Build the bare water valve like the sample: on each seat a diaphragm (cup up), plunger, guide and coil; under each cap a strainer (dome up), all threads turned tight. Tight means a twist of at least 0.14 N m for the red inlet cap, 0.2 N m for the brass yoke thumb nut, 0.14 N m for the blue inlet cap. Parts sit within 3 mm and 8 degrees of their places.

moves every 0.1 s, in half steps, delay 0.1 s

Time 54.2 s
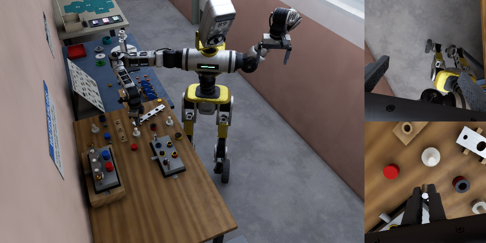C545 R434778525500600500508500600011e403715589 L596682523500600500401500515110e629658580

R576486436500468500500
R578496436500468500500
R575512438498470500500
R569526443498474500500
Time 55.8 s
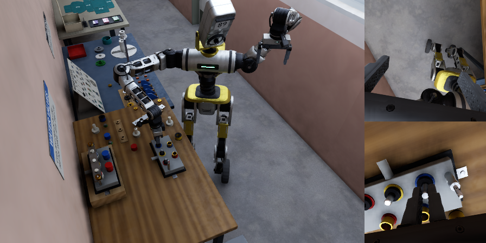C545 R457795505500600500474500597011e414715558 L596682523500600500401500515110e629658580

R500512500
hold
hold
R500502500500500500510
hold
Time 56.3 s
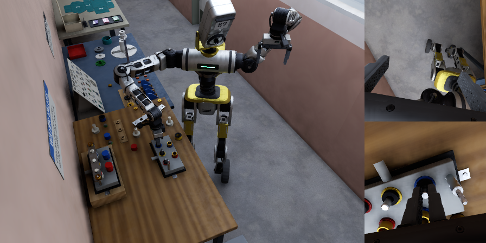C545 R457795505500600500474500597011e414716557 L596682523500600500401500515110e629658580

hold
hold
R500486500
R500462500
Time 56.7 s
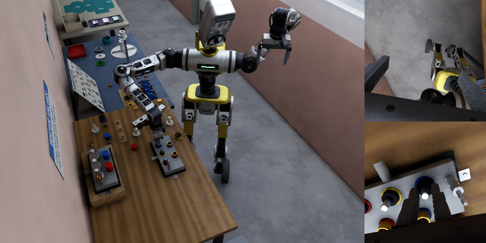C545 R457795505500600500474500597021e414716558 L596682523500600500401500515110e629658580

R500434500500502500500
R500410500
R495398503502504500521e496460516
R488398511502506500500e493460523
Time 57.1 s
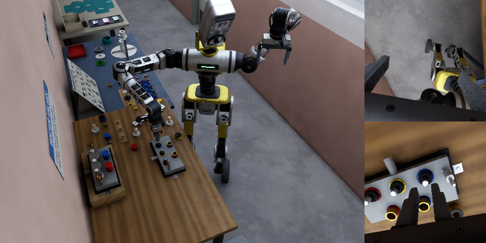C545 R457776505500600500476500597021e413709561 L596682523500600500401500515110e629658580

R470420526500506500500e482476542
R443456549500506500500e468494570
R426492564500506500500
R422520566500506500500
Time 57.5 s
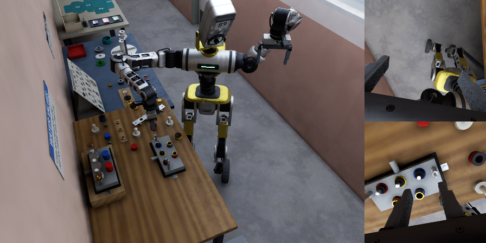C545 R448765513500600500480500598042e406707576 L596682523500600500401500515110e629658580

R425538562502508500500
R429550561502508500500
R435560558500506500500
R442570551500506500500
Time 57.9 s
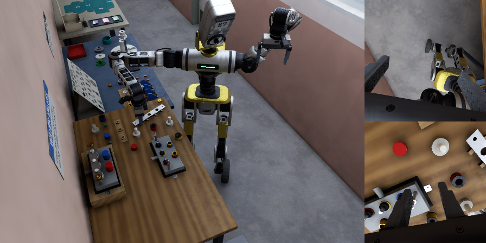C545 R432774527500600500485500599042e402716595 L596682523500600500401500515110e629658580

R454570540
R471562522500504502500
R486544510
R495518503
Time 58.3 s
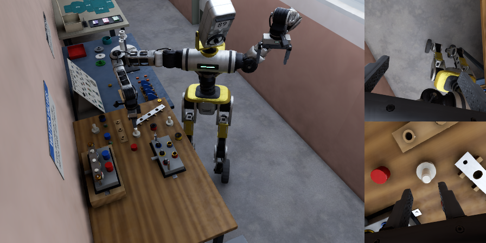C545 R423788535500600500488500599042e402719602 L596682523500600500401500515110e629658580

hold
hold
R500524500
R500548500
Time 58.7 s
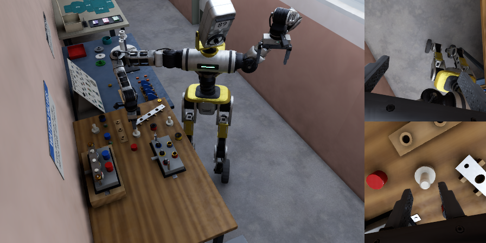C545 R423790535500600499489501599042e402720602 L596682523500600500401500515110e629658580

R500552500
R500544500
R500526500
hold
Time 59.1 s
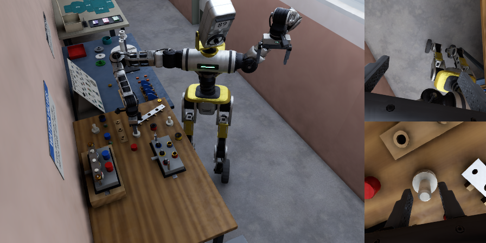C545 R423800535500600500489500599042e402720599 L596682523500600500401500515110e629658580

hold
R500498500500500500472
hold
hold
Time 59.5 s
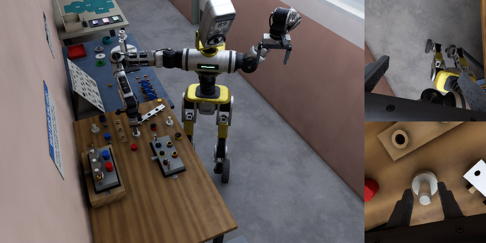C545 R423801535500600500489500599018e402720599 L596682523500600500401500515110e629658580

hold
hold
R500500500500500500494
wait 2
R503474496
R510448489500498500500
R528434470500494500500
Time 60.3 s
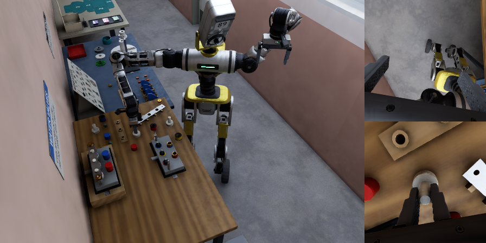C545 R424797534500600499488501599019e402720600 L596682523500600500401500515110e629658580

R545430450502492500500e504476444
R557436435502490500500e507466420
R562446430500488500500e514464411
R567454429500488498500
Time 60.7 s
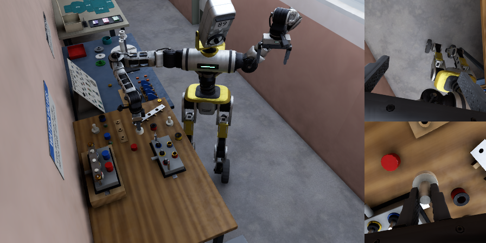C545 R436781521499600500480500598019e404713584 L596682523500600500401500515110e629658580

R569460425500488498500
R569468423500488500500
R569474423498488500500
R572486421498490500500
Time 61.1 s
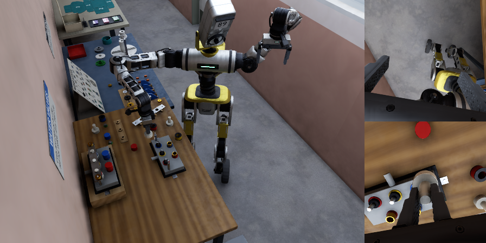C545 R449774506500600501472499596019e412708563 L596682523500600500401500515110e629657580

R569500425498490500500e558488417
R552518443498492500500
R531530466500496500500
R512524486500498500500
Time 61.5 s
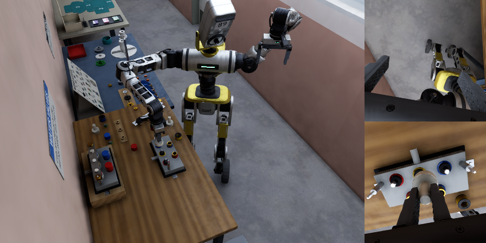C545 R463776491500600501466499594019e422707548 L596682523500600500401500515110e629658580

R503510496
hold
hold
R500518500
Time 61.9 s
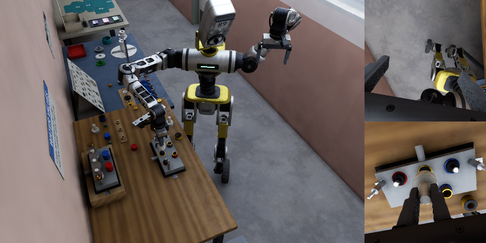C545 R463778490500600500466500594019e423708548 L596682523500600500401500515110e629658580

R500538500
R500548500
R500546500
R500538500
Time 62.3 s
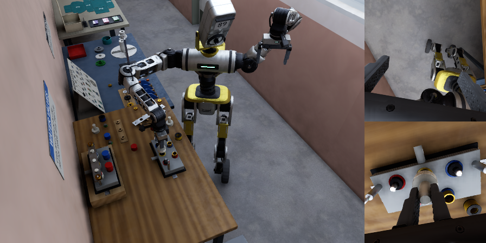C545 R463787490500600500466499594019e423712546 L596682523500600500401500515110e629658580

R500528500498502500500
R500516500500516500500
R498506500500530500500
R498506500500536500500
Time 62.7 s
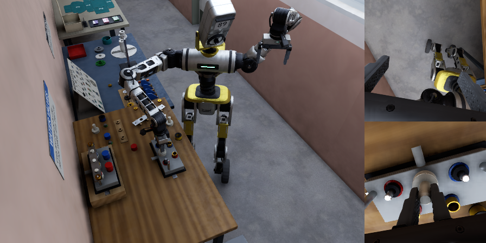C545 R463791490500600500474500596019e423714546 L596682523500600500401500515110e629658580

R500506500500538500500
R500502500500538500500
R500502500500534500500
R500502500500522500500
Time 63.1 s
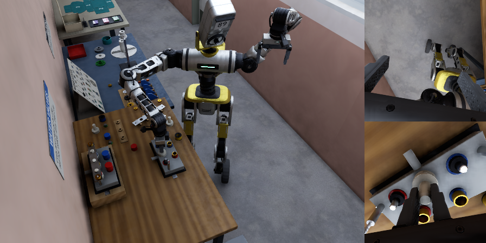C545 R463792490500600500502500600019e423715546 L596682523500600500401500515110e629658580

Re502494498
hold
hold
R500502500500498500510
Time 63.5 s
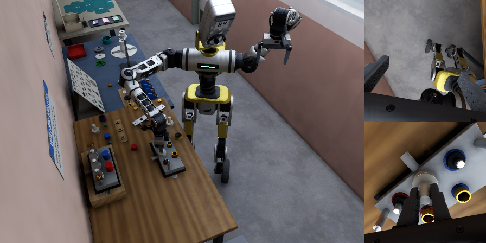C545 R463792490500600500509500600019e424714546 L596682523500600500401500515110e629658580

hold
R500500500
hold
R500494500
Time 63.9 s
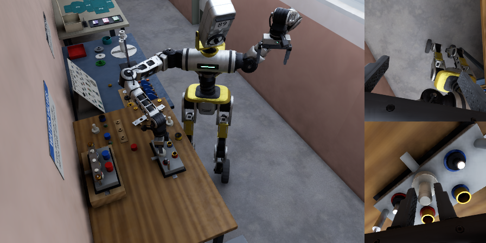C545 R463792490500600500508500600029e424714546 L596682523500600500401500515110e629658580

R500476500
R500452500
R498426502
R489414505
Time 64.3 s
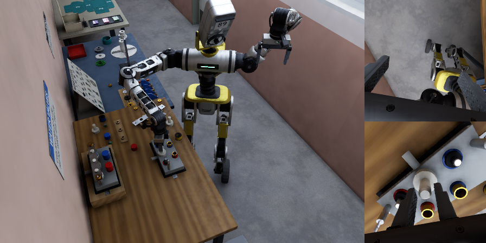C545 R463784490500600500508500600029e422710547 L596682523500600500401500515110e629658580

R461436521
R428466538500500500513
R413488546
R409498548e456504571
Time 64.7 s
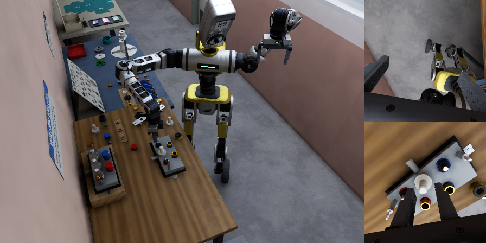C545 R452772496500600499508501600042e414707559 L596682523500600500401500515110e629658580

R409504546e462504571
R411506546
R410508548
R410510548
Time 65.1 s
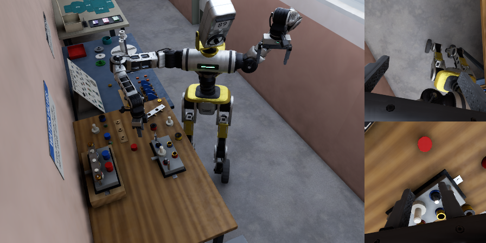C545 R432773507500600499508501600042e406710576 L596682523500600500401500515110e629658580

R411510546
R411512546
R411514546502498500500
R411514546
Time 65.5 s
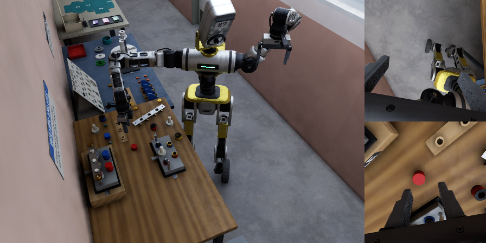C545 R410776519500600500507500600042e402715590 L596682523500600500401500515110e629658580

R411514546
R411516546
R411518546
R413518546
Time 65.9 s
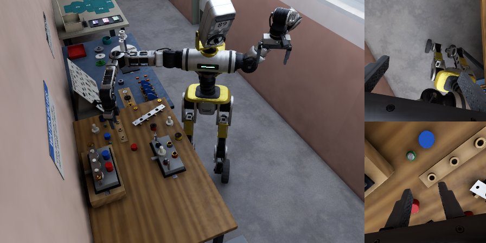C545 R392779528501600500507500600042e402718600 L596682523500600500401500515110e629658580

R413520546
R413520546
R413524544
R417526543
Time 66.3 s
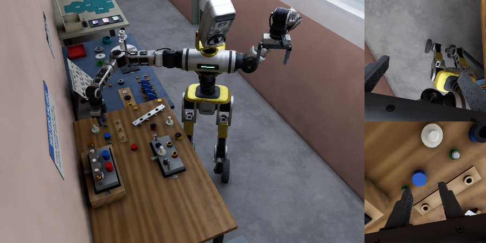C545 R373783538501600500507500600042e402719603 L596682523500600500401500515110e629658580

R434528535500498502500
R455526522
R476516511
hold
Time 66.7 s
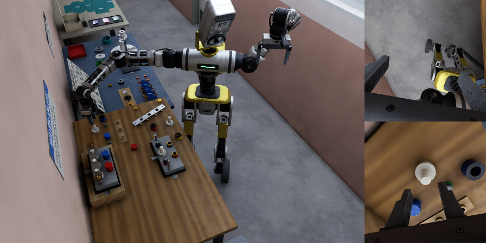C545 R360789545500600500506500600042e402720602 L596682523500600500401500515110e629658580

hold
hold
R502524498
R502548498
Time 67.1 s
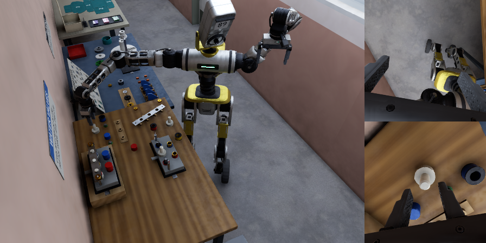C545 R360790545500600500506500600042e402720601 L596682523500600500401500515110e629658580

R500552498
R500542500
R502524500
R500508500
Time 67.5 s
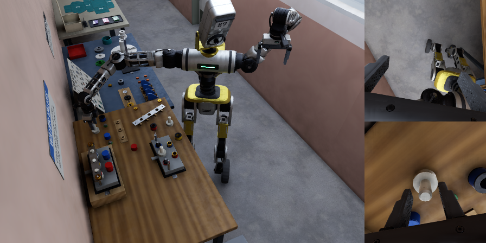C545 R360800545500600500506500600042e402721598 L596682523500600500401500515110e629658580

hold
R500500500500500500472
hold
hold
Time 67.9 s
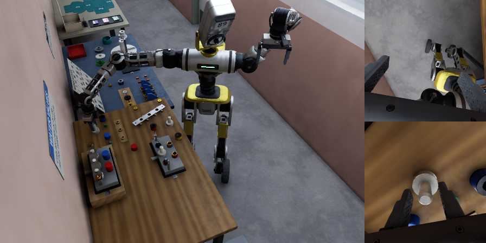C545 R360801545500600500506500600021e402721598 L596682523500600500401500515110e629658580

hold
hold
R500500500500500500494
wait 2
R504476499
R515454494
R538440485500496500500
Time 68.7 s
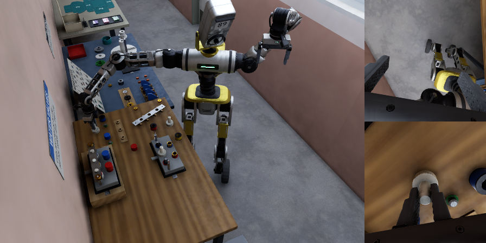C545 R361797545500600500506500600019e402720601 L596682523500600500401500515110e629658580

R560436476500492500500
R573438470500490498500
R579446467500490498500
R583452467500488500500
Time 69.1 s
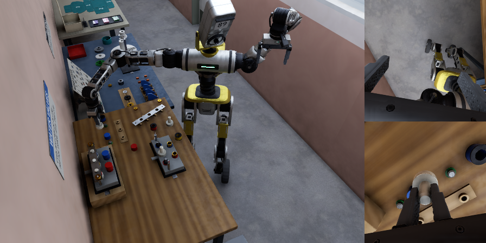C545 R377782538500600500499500600019e402720605 L596682523500600500401500515110e629658580

R585456467500484500500
R588458466500484498500
R588460464500486498500
R588464462500484498500
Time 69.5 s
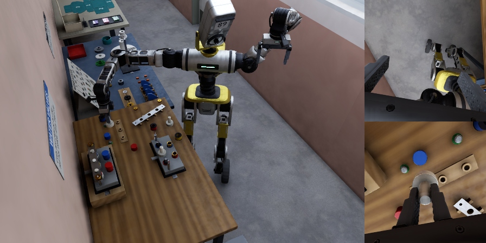C545 R396773530500600500488500599019e402718602 L596682523500600500401500515110e629658580

R590468464500484498500
R590470464500486500500e500482456 Le500500500
R590472462500486500500
R592476462500484500500
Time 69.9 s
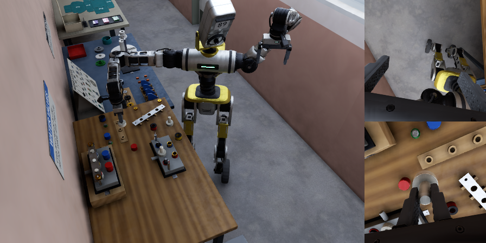C545 R413766523499600500478500597019e402715593 L596682523500600500401500515110e629658580

R594482463500484498500
R594486463500484498500
R594494463500484500500
R592504462500486500500e524480427
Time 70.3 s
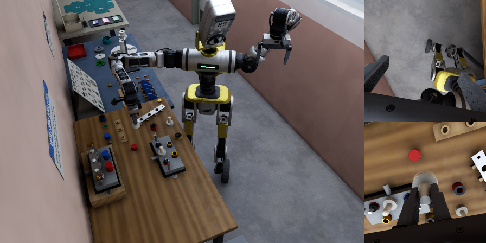C545 R434763515500600500466500594019e405711578 L596682523500600500401500515110e629658580

R590516462500486498500e528484427
R581536467498486498500e527496437
R569556471498490500500
R543560482500494500500
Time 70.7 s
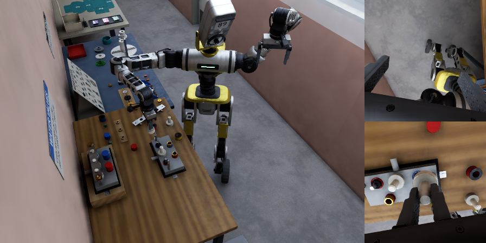C545 R455770506500600500455500590019e411710563 L596682523500600500401500515110e629658580

R519552493500496498500
R504530499
R500508500498498500500
hold
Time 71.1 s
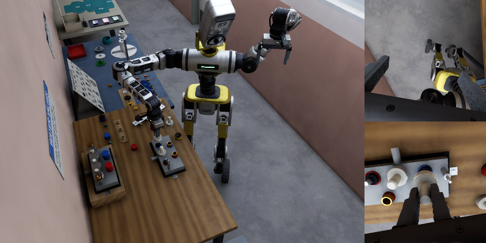C545 R458778505500600500454500589019e412713560 L596682523500600500401500515110e629658580

hold
R500518500
R500538500
R500548500
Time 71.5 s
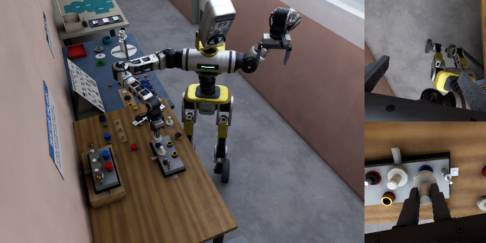C545 R458780505500600500453500588019e412714560 L596682523500600500401500515110e629658580

R500548500
R500538500
R500526500500504500500
R500516500500516500500
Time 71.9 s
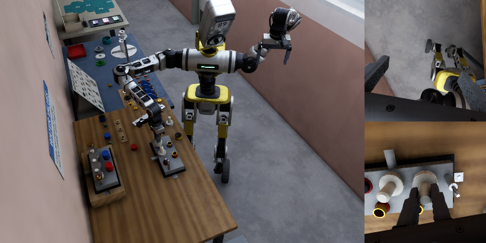C545 R458790505500600500454500589019e413718559 L596682523500600500401500515110e629658580

R500508500500530500500
R500504500500536500500
R500504500500538500500e500498500
R500502500500538500500
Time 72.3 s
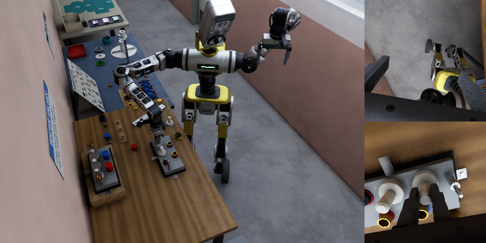C545 R458792505500600500475500597019e413718559 L596682523500600500401500515110e629658580

R500500500500534500500
R500500500500520500500
hold
R500500502500502500500
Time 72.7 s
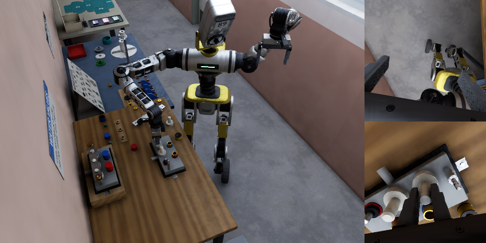C545 R458792505500600500495500600019e413718559 L596682523500600500401500515110e629658580

hold
hold
R500500500500500500510
R500500500500500500509
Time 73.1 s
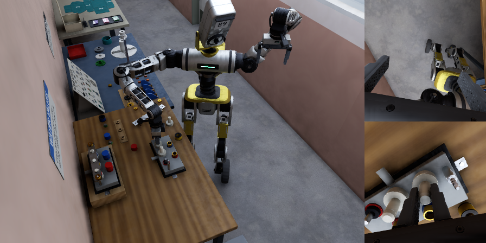C545 R458792505500600500496500600019e413718559 L596682523500600500401500515110e629658580

hold
hold
R500498500
R500480500
R500458500500498500500
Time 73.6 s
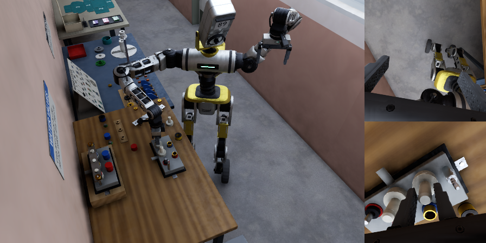C545 R458791505500600500496500600028e413718559 L596682523500600500401500515110e629658580

R502434502500494500500
R509418507500490500500
R529430522500482500500e504466501
R547458537502476500534
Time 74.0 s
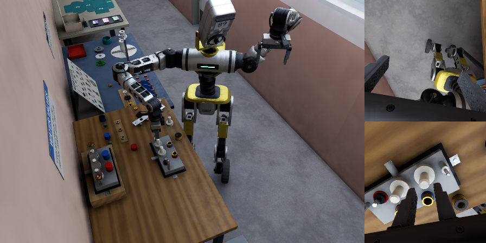C545 R461775507500600499487501599028e412711561 L596682523500600500401500515110e629658580

R556500544502472500500
R560536547500470500500
R558558545500472500500
R555566542500472500500
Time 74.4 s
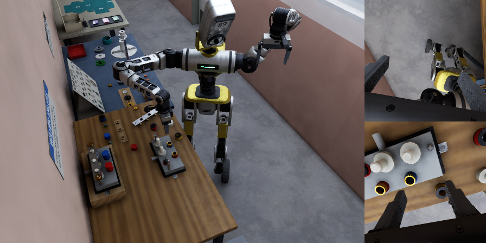C545 R472778516500600500468500595062e415713557 L596682523500600500401500515110e629658580

R551570539500472500500
R545568537500474498500
R534556529500482498500
R526540520500490500500
